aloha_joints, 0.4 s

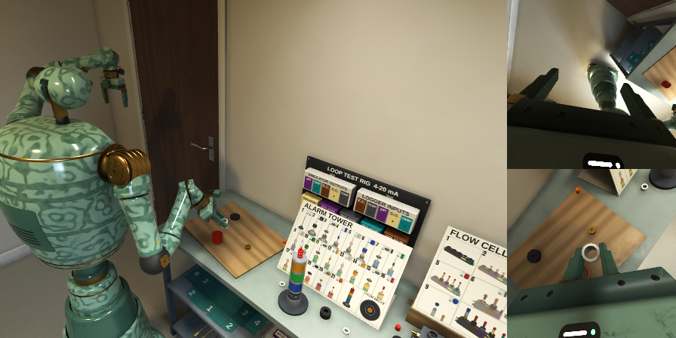R joints -10 17 2 132 23 -123 -78, 335 -411 156, 33 -58 -75, -87 -49 0, 28. L joints 130 37 -111 71 160 -126 75, 518 287 507, 0 0 -100, 0 -100 0, 110. Torso joints 420. Base. Camera -561 -900 943, 82 34 -46, 40 -91 4
[2.264, 0.651, -1.939, 1.242, 2.795, -2.195, 1.317, 1.00, -0.175, 0.302, 0.031, 2.310, 0.393, -2.148, -1.364, 0.25, 0.420, 0.000, 0.000, 0.000]

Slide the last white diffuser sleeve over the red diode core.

[2.264, 0.650, -1.939, 1.243, 2.795, -2.195, 1.318, 1.00, -0.236, 0.391, 0.382, 2.359, 0.652, -2.170, -1.477, 0.22, 0.420, 0.000, 0.000, 0.000]
